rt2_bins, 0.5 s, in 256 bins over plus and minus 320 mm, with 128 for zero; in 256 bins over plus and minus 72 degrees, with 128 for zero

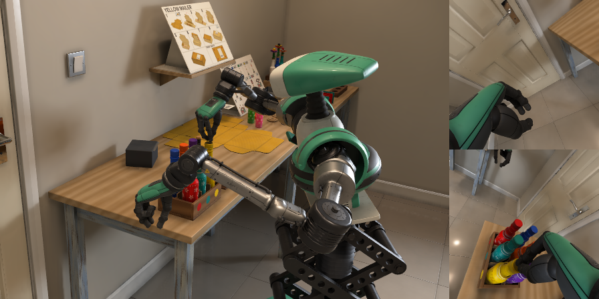R 421 -134 236, 0 0 -100, 77 64 0, 0, tips 14 43 123, 23 47 125, 6 49 125, -10 43 56, -22 42 51. L 552 379 193, 0 1 -100, -93 36 0, 13, tips 15 -33 124, 24 -61 125, 6 -61 125, -10 -40 66, -21 -40 59. Base. Camera 432 1471 822, -4 -93 -36, -100 2 5

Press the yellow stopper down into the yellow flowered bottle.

0 139 131 133 128 128 128 162 127 111 130 130 142 131 128 142 130 128 128 130 128 127 130 128 128 128 128 128 128 221 128 128 128 128 128 128 128 128 128 128 128 128 128 128 128 128 128 128
